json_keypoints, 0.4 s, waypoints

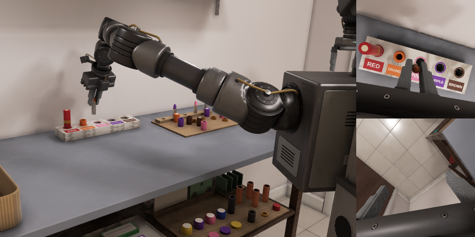R 572 -311 263, 0 0 -100, 0 100 0, 110. L 577 687 119, 34 22 -92, 55 -84 0, 14. Base. Camera -761 623 460, 94 -18 -29, -17 -98 5
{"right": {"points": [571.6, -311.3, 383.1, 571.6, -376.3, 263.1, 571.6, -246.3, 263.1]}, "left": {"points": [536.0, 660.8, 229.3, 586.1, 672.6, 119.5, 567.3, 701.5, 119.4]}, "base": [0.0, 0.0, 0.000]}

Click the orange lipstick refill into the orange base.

{"right": {"points": [571.8, -311.5, 382.9, 571.7, -376.5, 262.9, 571.7, -246.5, 262.9]}, "left": {"points": [522.1, 698.1, 221.0, 568.2, 716.3, 111.3, 557.0, 733.4, 111.3]}, "base": [-0.1, 0.0, 0.000]}
